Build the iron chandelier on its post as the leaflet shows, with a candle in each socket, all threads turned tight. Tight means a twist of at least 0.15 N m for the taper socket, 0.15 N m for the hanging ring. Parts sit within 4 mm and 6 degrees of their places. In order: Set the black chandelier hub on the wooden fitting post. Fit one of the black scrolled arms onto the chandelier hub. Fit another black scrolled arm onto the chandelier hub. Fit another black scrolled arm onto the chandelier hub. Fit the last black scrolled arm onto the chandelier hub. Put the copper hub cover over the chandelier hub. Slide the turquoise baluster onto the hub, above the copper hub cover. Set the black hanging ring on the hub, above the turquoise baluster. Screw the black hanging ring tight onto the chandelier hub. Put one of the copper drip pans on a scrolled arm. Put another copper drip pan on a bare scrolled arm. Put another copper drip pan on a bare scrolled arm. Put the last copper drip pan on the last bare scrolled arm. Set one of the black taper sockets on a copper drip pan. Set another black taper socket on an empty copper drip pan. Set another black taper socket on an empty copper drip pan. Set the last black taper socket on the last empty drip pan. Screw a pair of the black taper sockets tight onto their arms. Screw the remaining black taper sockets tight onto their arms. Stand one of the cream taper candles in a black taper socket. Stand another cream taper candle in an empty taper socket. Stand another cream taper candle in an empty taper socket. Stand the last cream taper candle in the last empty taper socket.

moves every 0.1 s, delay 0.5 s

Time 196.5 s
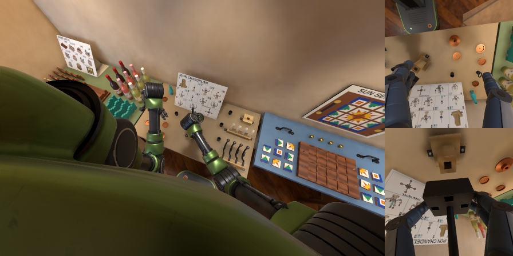C565 R500703359480588543408498461066t500459645i512542647m488542647e537649254 L443672357503600498417503556126t500575645i512426647m488426647e453656272

R503504496
R502512496
R501518497500499500500
R500516497
R500510497
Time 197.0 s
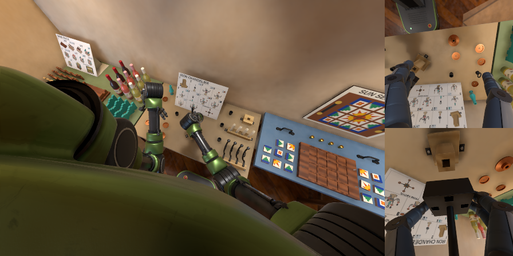C565 R501704358481588542408498461066t500459645i512542647m488542647e539649252 L443673356503600498417504556126t500575645i512426647m488426647e455656270

hold
R501499496
hold
hold
hold
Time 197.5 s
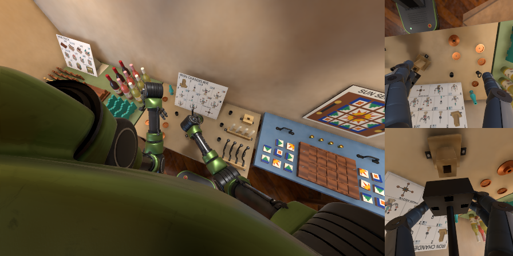C565 R501710358480589542408498461066t500459645i512542647m488542647e539649253 L443673356503600498417504556126t500575645i512426647m488426647e455656270

L500499499
hold
hold
hold
hold
hold
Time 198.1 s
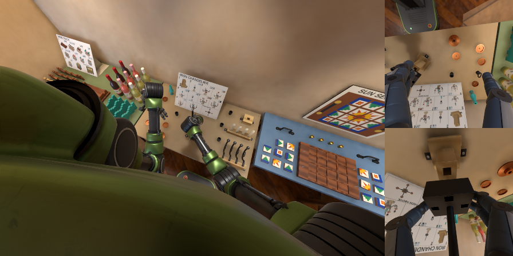C565 R501711358480588542408498461066t500459645i512542647m488542647e539649253 L443673356503600498417504556126t500575645i512426647m488426647e454656271

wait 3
R504503491499500500500
R507509484
R507514483
R505513489499500501500
R502513494t500526495i500477496m500477496
R501512497
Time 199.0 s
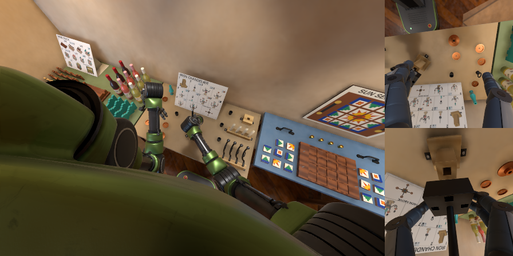C565 R501711357480589542408498461066t500459645i512542647m488542647e539649252 L443673356503600498417504556126t500575645i512426647m488426647e454656270

R501511498
R501511498
R501511498
R501510498
R501507498
